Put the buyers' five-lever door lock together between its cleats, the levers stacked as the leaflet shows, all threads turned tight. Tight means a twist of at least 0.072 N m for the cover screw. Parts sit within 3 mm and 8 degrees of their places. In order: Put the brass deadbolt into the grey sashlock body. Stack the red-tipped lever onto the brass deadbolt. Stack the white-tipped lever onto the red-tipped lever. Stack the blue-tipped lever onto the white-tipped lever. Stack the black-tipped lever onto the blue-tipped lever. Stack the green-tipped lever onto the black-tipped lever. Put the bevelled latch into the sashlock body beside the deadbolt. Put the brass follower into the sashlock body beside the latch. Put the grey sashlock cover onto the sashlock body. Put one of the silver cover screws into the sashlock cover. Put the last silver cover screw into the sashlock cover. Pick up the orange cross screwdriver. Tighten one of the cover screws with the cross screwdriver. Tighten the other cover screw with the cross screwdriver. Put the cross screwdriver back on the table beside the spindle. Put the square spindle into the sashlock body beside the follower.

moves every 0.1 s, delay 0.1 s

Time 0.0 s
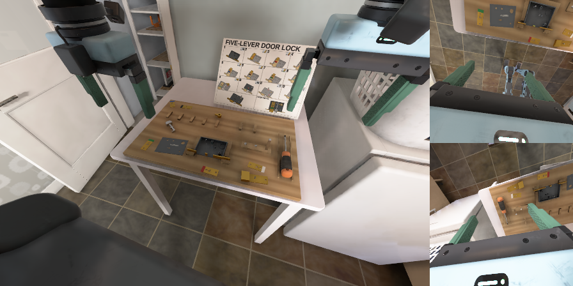C547 R547539306500600500406500534110e600500252 L452545317500600499594500467110e383491283 E519547

hold
R500497500e501505504 L500497500e501494497
R500490499e502511509 L500490500e503482492
R500482499e501510511 L500482499e504472489
R500476499e498504510 L500475499501500500500e504469489
R499474500501500500500e496498509 L500473500e504469490
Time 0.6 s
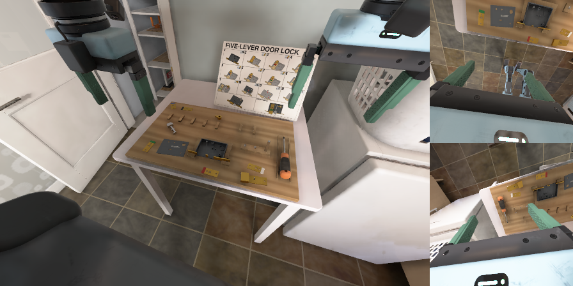C547 R548537307500600500406500533110e601507256 L453544318500600500594500467110e385489282 E519547

R500476500e496494506 L500476500e504472493
R500479500e496492505 L500479500e504474494
R500482500e495492505 L500482500e503476495
R500484501499500500500e496493504 L500484501e503476496
R501489501e498493502 L500489501499500500500e503478498
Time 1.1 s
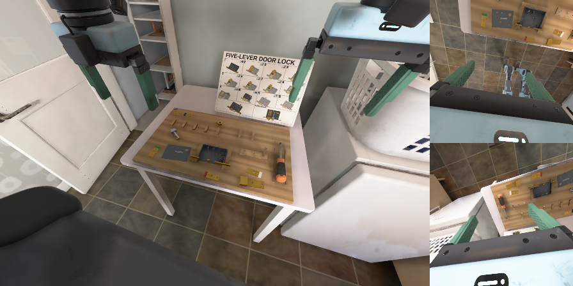C547 R549536310500600501406500534110e600516263 L454543321500600500594500467110e388486281 E519547

R500497501
hold
L500501500
hold
hold
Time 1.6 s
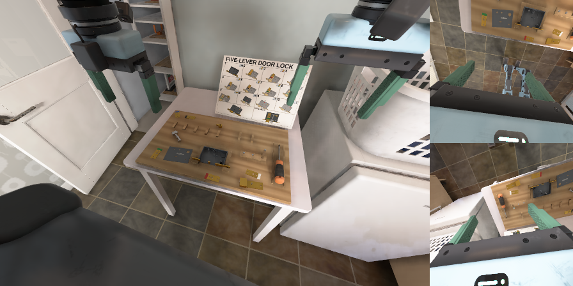C547 R549539311500600500406500534110e600518264 L454545322500600499594500467110e389484281 E519547

hold
B504504501
B510511502
B516517503
B521523504
B526528504
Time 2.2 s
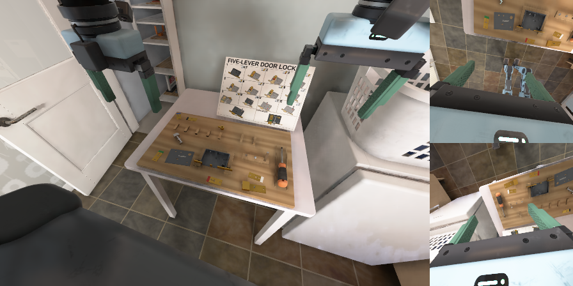C547 R549539311500600501406500534110e598518266 L454545322500600500594500467110e388484283 E519547

B529531505
B531534506
B532535506
B532535505
B530533505
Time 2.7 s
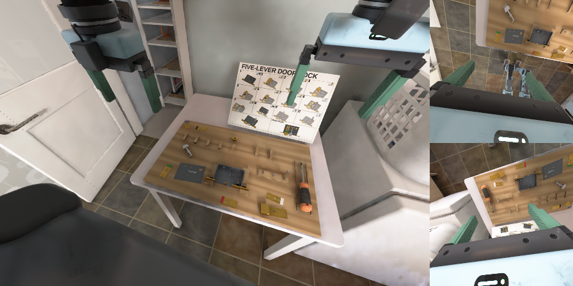C547 R549539311500600500406500534110e600518264 L454545322500600499594500467110e389484281 E519547

B528530505
B525526505
B520522504
R501500499 B515517503
B509510502
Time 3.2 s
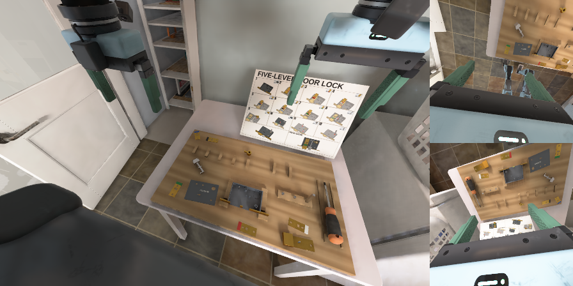C547 R549539311500600500406500534110e600518264 L454545322500600499594500467110e389484281 E519547

hold
hold
hold
hold
hold
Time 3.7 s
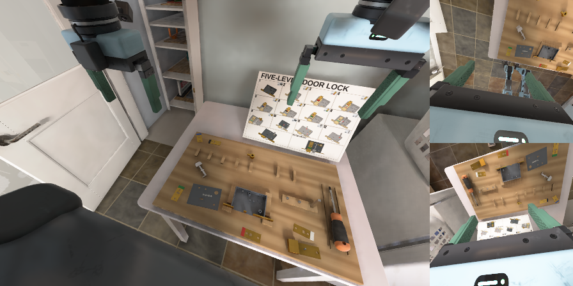C547 R549539311500600500406500534110e599518265 L454545322500600499594500467110e389484282 E519547

E497500
E480501
E454501
E431502
E428502
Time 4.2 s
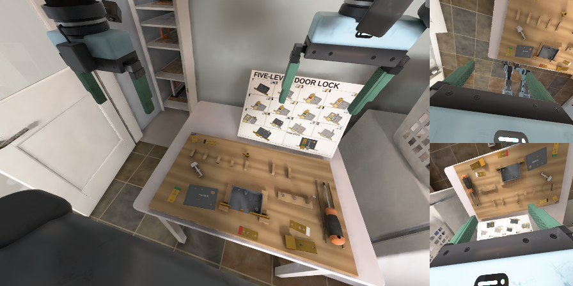C547 R540539316500600500403500523110e596518275 L445545317500600499597500477110e384484269 E513548

E446502
hold
hold
hold
hold
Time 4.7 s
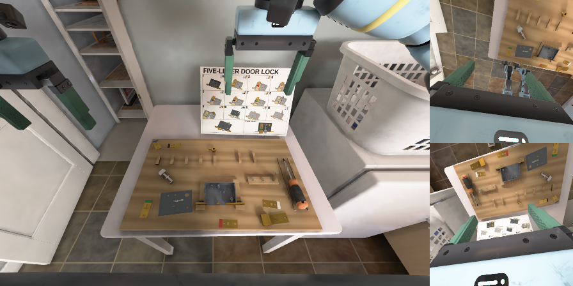C548 R520539324500600500400500501110e583518296 L427545303500600499600500500110e379484243 E500548

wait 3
L499500500
L497499500500499499500
L493499501500498499500
L488498501500497498500
L484498500501496497500e492504489
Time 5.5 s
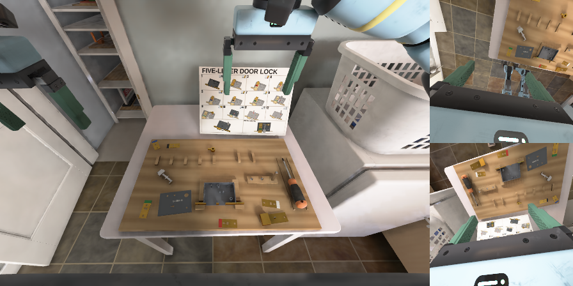C548 R520539324500600500400500500110e583518296 L424545303502600499600498503110e377486241 E500548

L481498500501496496500e490505486
L477498500501495496500e488509486
L474499500501494495500e486512485
L471500498500494494500e484515483
L469502497500494492500e483518482
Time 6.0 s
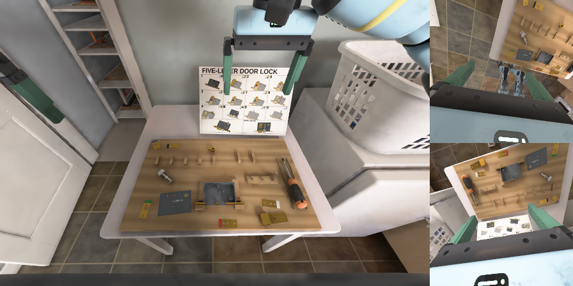C548 R520539324500600500400500500110e583518296 L413544303510600502599490512110e372489234 E500548

L468505496500493491500e482521481
L468508495500494491500e482524481
L469512495500495490500e482528483
L471516494499495488500e482532485
L474520494499496487500e483535486
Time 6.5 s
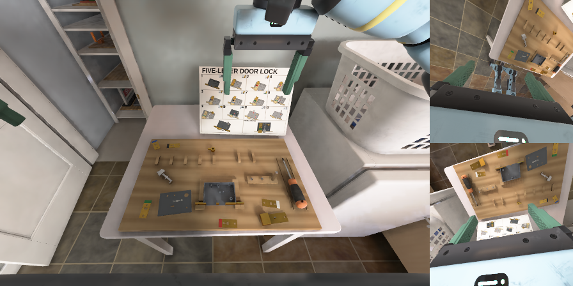C548 R520539324500600500400500500110e583518296 L396548300528596504594472522110e362502225 E500548

L479524495499498487500e485537490
L484528497499499486500e487540495
L490532498498501485500e489542499
L497534500498503485500e491545504
L504536503498504486500e494545508
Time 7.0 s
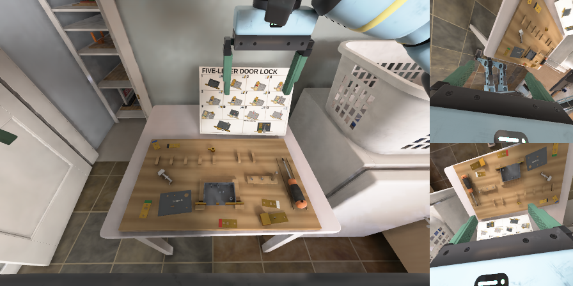C548 R520539324500600500400500500110e583518296 L387563298553585502582449525110e354523220 E500548

L510537508497504486500
L513538513496503488500e500543522
L515539520495500492500e505542528
L518539528494498496500e509539533
L520540533492495500500e512532537
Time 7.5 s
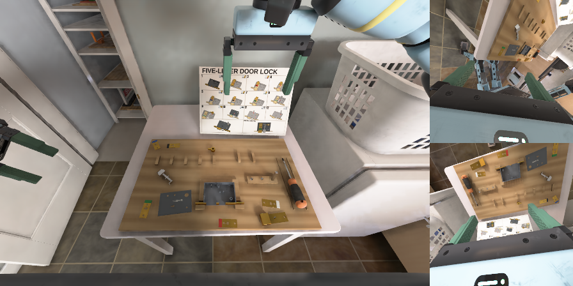C548 R520539324500600501400500500110e583519296 L393583305569572494570434526110e353548230 E500548

L524537536491495503500e515525540
L527532536492495505500e518520543
L529527536493496508500e521515543
L530523536494497510500e523507544
L531518535495498512500e525500544
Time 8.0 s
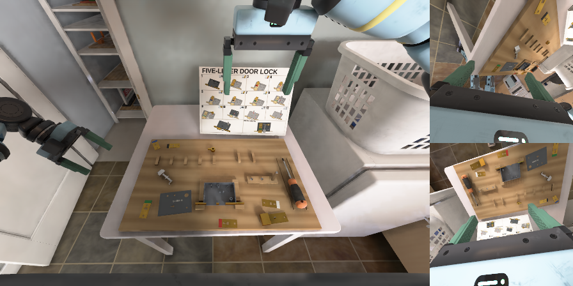C548 R520539324500600500400500500110e583518296 L409602326562577487574447542110e365561257 E500548

L530514534496498513500e526496541
L528509532498498514500e527492540
L525505531499499515500e528488536
L522500530501499516500e528485533
L519497528502498516500e526482528
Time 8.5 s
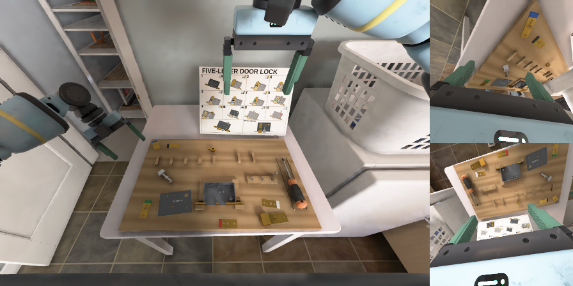C548 R520539324500600500400500500110e583518296 L422607342543589484583468545110e377558274 E500548

L515493526503498516500e525481525
L512490525504498515500e524481521
L510489523505498514500e522483517
L508488521505498513500e521482515
L506488518505498511500e517483511
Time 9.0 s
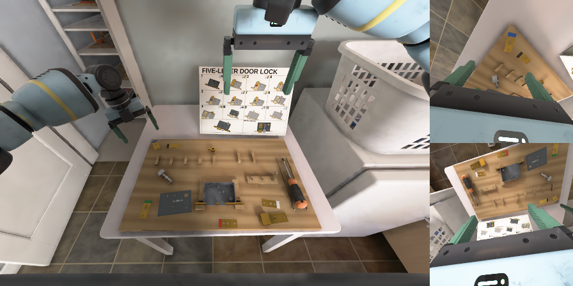C548 R520539324500600500400500500110e583518296 L429602356517598492588489547110e391548288 E500548

L504487516505498509500e515485510
L503489513504499508500e513488507
L502491510503499507500
L502493506502499505500
L501496504502499502500
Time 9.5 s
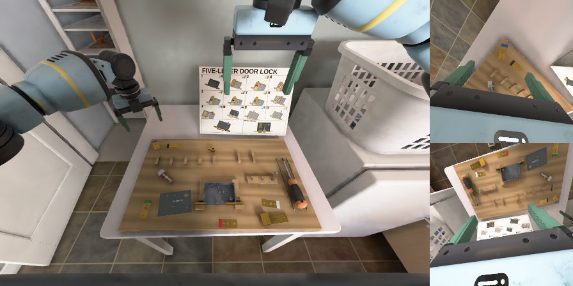C548 R520539324500600500400500500110e583518296 L431596363501600499587500549110e399541293 E500548

hold
L500500500
hold
hold
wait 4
R502506497500508500460e507497497 L509504500
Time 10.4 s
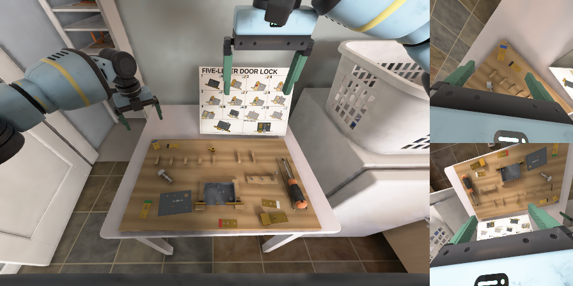C548 R520539324500600500400500500110e583518296 L431596363500600500587500549110e399540293 E500548

R503514493500517500460e513493494 L519510500
R506523487500528500460e522486488 L531516500
R508531483500537500460e525486486 L537518500500500501500
R510537480500544500460e524497489 L535517500
R510539479499547500466e522505492 L526513500
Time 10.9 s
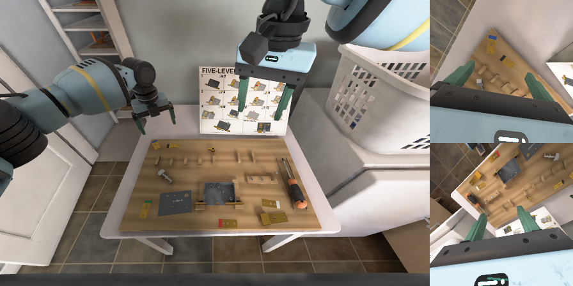C548 R523552316501600501416500554051e594514291 L447603363500600500587500549110e409544297 E500548

R509540479499548501500 L516508500
R509540479500548500500 L510504501
R509540478500548500500 L505503500
R509538479500547500500
R510539479500547500500
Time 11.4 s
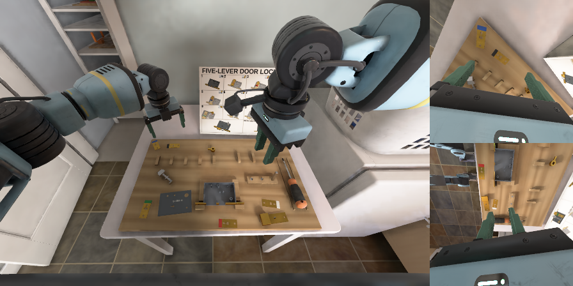C548 R528574305501600500489500599032e603520288 L452606364500600500587500549110e412545298 E500548

R510540479500548500500
R509540479500549500500
R509540479500549500500
R510540478500548500500
R510540479500548500500e509519497
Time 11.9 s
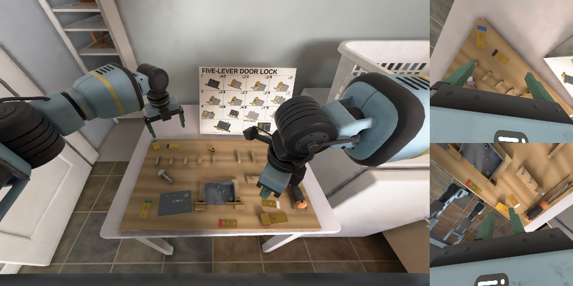C548 R533594294501600500564500577032e608527287 L452606364500600500587500549110e412545298 E500548

R509538480500546500500e506519498
R508535481500542500500e508522497
R506529486500530500500e505519498
R503522493500517500500e503514499
R501516497500508500500e501511500
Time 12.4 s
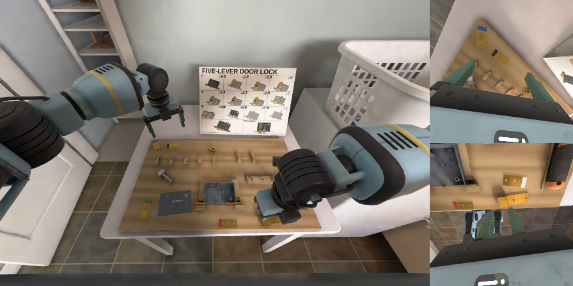C548 R537612285500600500599500517032e611538286 L452606364500600500587500549110e412545298 E500548

R500509500e501505500
R500505500e499501501
hold
hold
hold
R501506502
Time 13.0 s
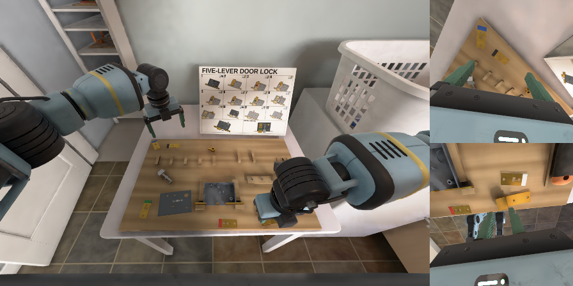C548 R537616285500600500599500512032e611540286 L452606364500600500587500549110e412545298 E500548

R501513504
R502516505
R501514504
R501512503500501500500
R500511501
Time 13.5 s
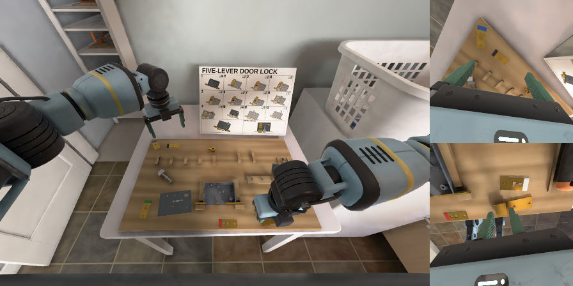C548 R538622287500600500599500512032e611544286 L452606364500600500587500549110e412545298 E500548

R500510500
R500509500
R500505500
hold
R500501500500500500483
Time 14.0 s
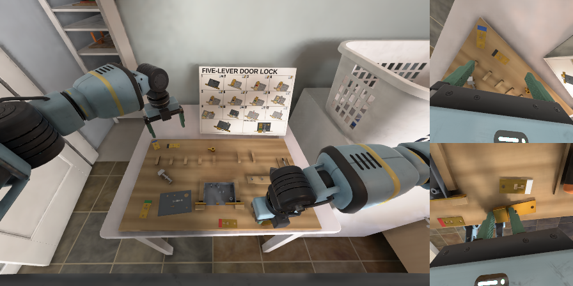C548 R538626287500600500599500512032e611547286 L452606364500600500587500549110e412545298 E500548

hold
hold
hold
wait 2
R500492500
R500483500500499500500
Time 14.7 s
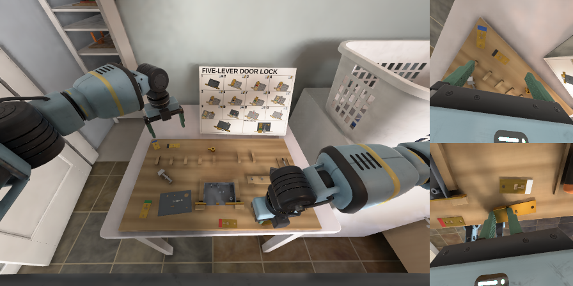C548 R538626287500600500599500512025e611547286 L452606364500600500587500549110e412545298 E500548

R497476501500497500500e501484501
R492476501500493500500e495482505
R480483505500480500500e482487513
R467493509500467500500e467493521
R457499511500458500500e456496525
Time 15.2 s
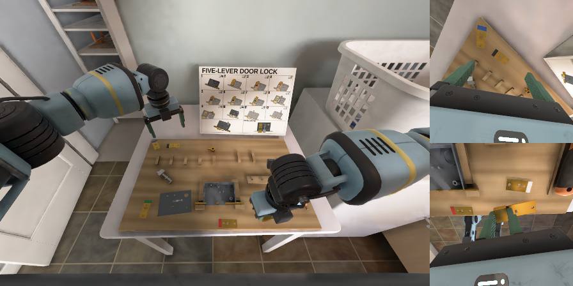C548 R532616288500600500594500533025e603540291 L452606364500600500587500549110e412545298 E500548

R453500512500454500500e453497523
R452499512500453501500e451497519
R452499512500453501500
R455499511501455501500
R460500510501459501500
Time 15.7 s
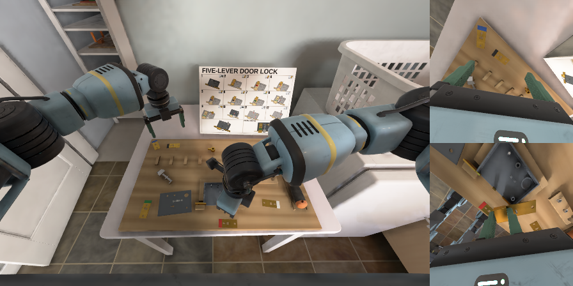C548 R507616295500600499537500593025e578539300 L452606363500600500587500549110e412545298 E500548

R472503507500471501500
R483506504500483500500
R493507502500492500500
R498507501
hold
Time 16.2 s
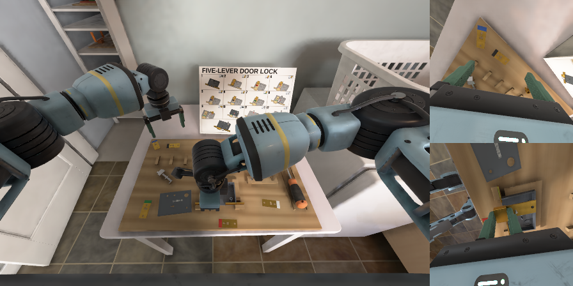C548 R496618297500600499499501600025e569541302 L452606363500600500587500549110e412545298 E500548

R500501500
hold
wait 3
R501499500
hold
hold
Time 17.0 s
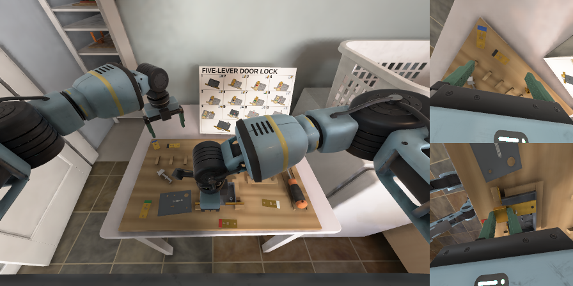C548 R496619297500600499499501600025e569542302 L452606363500600500587500549110e412545298 E500548

hold
R500504500501499500500
R500507500
R499506500
R498504500
R500502500
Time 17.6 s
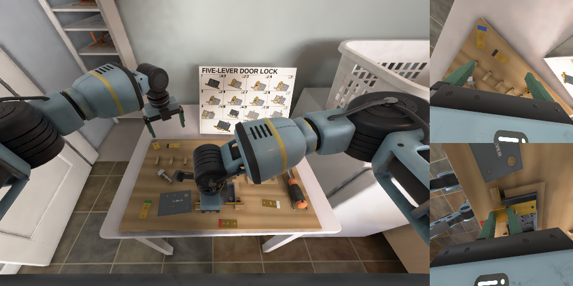C548 R496621298500600500499500600025e569543302 L452606363500600500587500549110e412545298 E500548

R502502500
R503502500
R502502500
R500501500
R499501500
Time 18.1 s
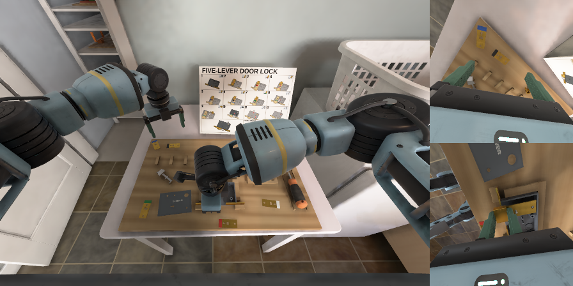C548 R496622298500600500499500600025e569543302 L452606363500600500587500549110e412545298 E500548

R498501500
R498501500
R499503500
R500505500
R500505500
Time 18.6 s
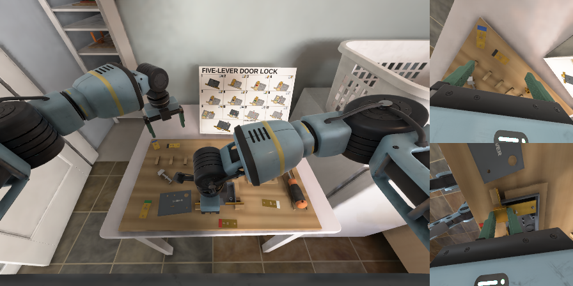C548 R496624298500600500499500600025e568545302 L452606363500600500587500549110e412545298 E500548

R501504500
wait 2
R500500500
hold
R500500500500500500510
R500500500500500500506
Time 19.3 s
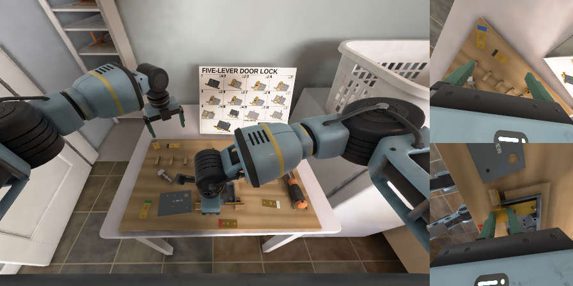C548 R496625298500600500499500600025e568545302 L452606363500600500587500549110e412545298 E500548

hold
hold
R500499500
R500493500
R500486500e502489500
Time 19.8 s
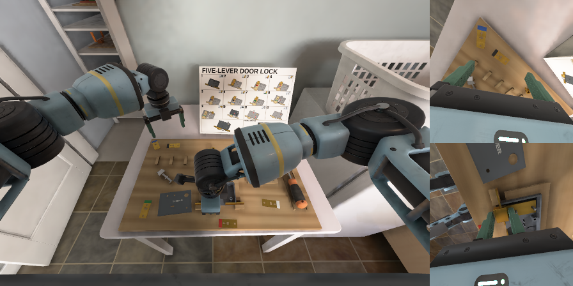C548 R496624298500600500499500600031e569545302 L452606363500600500587500549110e412545298 E500548

R502481498e504485500
R505481495500501500505
R513489486
R521495479500502500500
R525500475
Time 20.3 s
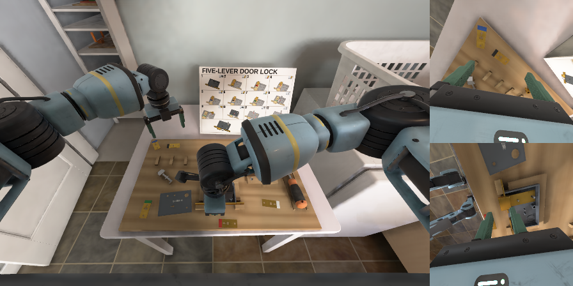C548 R500618294500600500500500600036e572540301 L452606364500600500587500549110e412545298 E500548

R524503475500502500500
R517506482
R509508491499501500500
R503509497
R501507499
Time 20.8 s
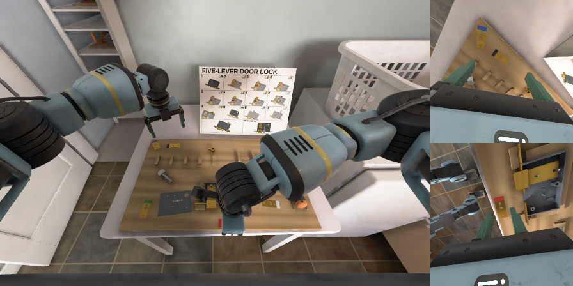C548 R509621284500600500503500600036e581542300 L452606364500600500587500549110e412545298 E500548

R500503500
R500501500
hold
hold
R500507500
R500514500
